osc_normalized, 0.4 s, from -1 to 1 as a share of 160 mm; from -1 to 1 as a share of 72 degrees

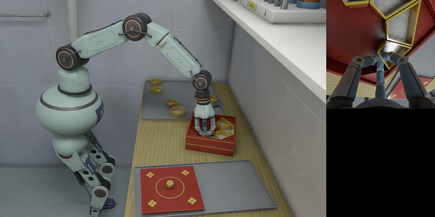R 604 -240 73, 12 -11 -99, -10 -99 10, 0, tips 0 -7 146, 9 5 146, -6 2 146. Base. Camera 392 -1236 773, 2 87 -50, 100 -1 1

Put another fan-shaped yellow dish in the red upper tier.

[0.001, -0.001, -0.004, 0.000, 0.000, 0.000, 1.00, 0.000, -0.041, 0.028, 0.058, 0.037, 0.051, -0.058, 0.031, 0.051, 0.000, 0.000, 0.000]
